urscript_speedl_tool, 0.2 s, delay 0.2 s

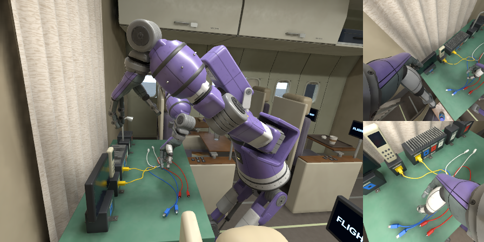R -47 444 753, -2 80 -60, -62 46 63, 14, tips 15 26 125, 15 67 126, 7 43 74, -10 40 66. L -117 154 530, 35 93 13, 93 -34 -11, 96, tips 15 12 123, 21 -106 124, 4 -106 125, -13 -107 122. Base. Camera 569, 2 29 96, 100 -6 0

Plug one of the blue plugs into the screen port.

speedl(in_tool([0.039, -0.123, 0.169, -0.41, -0.07, -0.78]), a=5) # right
rq_move(217) # right
set_thumb([0.000, 0.000, 0.000]) # right
set_index([0.000, 0.000, 0.000]) # right
set_middle([0.000, 0.000, 0.000]) # right
set_ring([0.000, 0.000, 0.000]) # right
speedl(in_tool([0.000, 0.000, 0.000, 0.00, 0.00, 0.00]), a=5) # left
rq_move(0) # left
set_thumb([0.000, 0.000, 0.000]) # left
set_index([0.000, 0.000, 0.000]) # left
set_middle([0.000, 0.000, 0.000]) # left
set_ring([0.000, 0.000, 0.000]) # left
set_base([0.000, 0.000, 0.00])
